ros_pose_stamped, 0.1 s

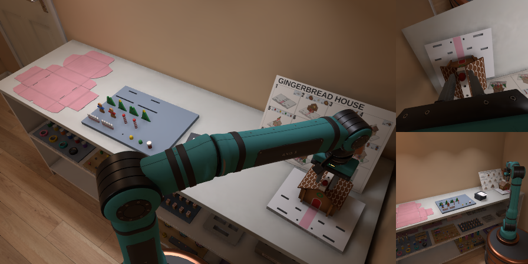R 385 -479 166, 0 0 -100, 41 91 0, 30. Camera -227 -277 959, 66 21 -72, 25 -97 -5
pose: {position: {x: 0.3847, y: -0.4788, z: 0.1658}, orientation: {x: -0.210, y: -0.978, z: -0.001, w: 0.000}}
gripper: {position: 0.0303}

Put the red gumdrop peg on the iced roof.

pose: {position: {x: 0.3848, y: -0.4790, z: 0.1674}, orientation: {x: -0.210, y: -0.978, z: -0.001, w: 0.000}}
